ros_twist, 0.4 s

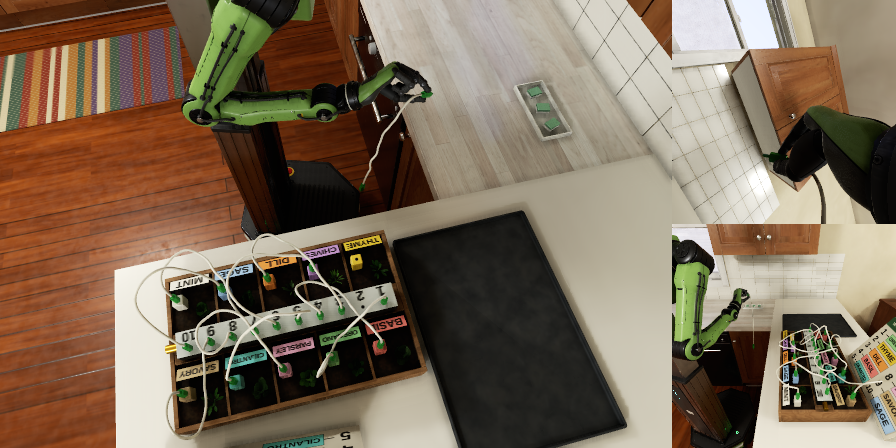R 383 -171 1182, 94 -25 -23, 31 41 85, 1, tips 16 35 124, 17 57 125, 6 45 63, -10 43 56. Base. Camera 265 -861 1934, -6 43 -90, 100 8 -2

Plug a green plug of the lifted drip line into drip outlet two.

twist: {linear: {x: -0.022, y: 0.001, z: -0.027}, angular: {x: 0.00, y: 0.09, z: 0.02}}
gripper: {position: 0.000}
thumb: {thumb_x: 0.000, thumb_y: 0.000, thumb_z: 0.000}
index: {index_x: 0.000, index_y: 0.000, index_z: 0.000}
middle: {middle_x: 0.000, middle_y: 0.000, middle_z: 0.000}
ring: {ring_x: 0.000, ring_y: 0.000, ring_z: 0.000}
cmd_vel: {linear: {x: 0.000, y: 0.000}, angular: {z: 0.000}}
